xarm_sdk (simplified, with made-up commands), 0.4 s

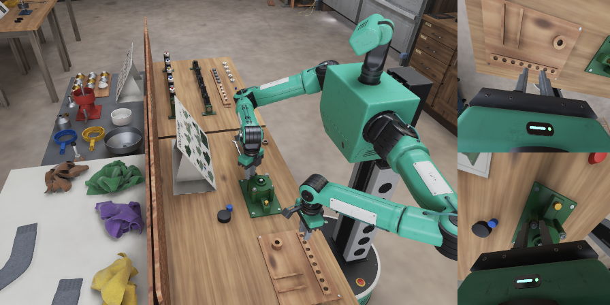R 487 -21 104, 0 0 -100, -84 -55 0, 24. L 403 358 157, -1 0 -100, 5 -100 0, 24. Base. Camera 818 1016 1083, -17 -76 -62, -98 22 1
right.set_servo_cartesian([487.1, -21.4, 103.7, 180.0, 0.2, -56.7])
right.set_gripper_position(185)
left.set_servo_cartesian([402.6, 357.5, 157.1, 179.9, 0.3, 3.0])
left.set_gripper_position(185)
base.move(0.0, 0.0, 0.0)

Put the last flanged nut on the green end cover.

right.set_servo_cartesian([467.6, -69.5, 128.9, 179.9, 0.2, -35.4])
left.set_servo_cartesian([402.6, 357.6, 157.1, 179.9, 0.3, 3.0])
